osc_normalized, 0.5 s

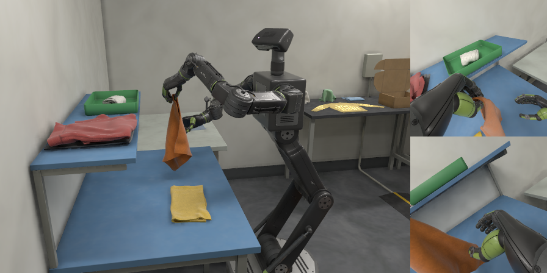R 480 -104 1031, 55 75 -38, 80 -59 -1, 46, tips 15 16 125, 21 77 125, 4 77 125, -12 78 122, -28 80 109. L 521 38 1232, -5 -38 -92, -97 25 -5, 0, tips 16 -43 122, 21 -58 124, 4 -57 123, -13 -55 122, -28 -56 109. Base. Camera 624 1635 1574, -14 -94 -31, -99 16 -1

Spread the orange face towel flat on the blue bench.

[0.059, 0.090, 0.007, 0.017, 0.000, 0.296, 0.06, 0.000, 0.008, -0.006, 0.000, -0.007, 0.000, 0.000, 0.000, 0.000, 0.000, 0.000, 0.000, 0.000, -0.010, 0.000, -0.073, 0.030, 0.000, -0.010, -0.007, -0.459, 1.00, 0.000, 0.000, 0.000, 0.000, 0.000, 0.000, 0.000, 0.000, 0.000, 0.000, 0.000, 0.000, 0.000, 0.000, 0.000, 0.000, 0.000, 0.000]
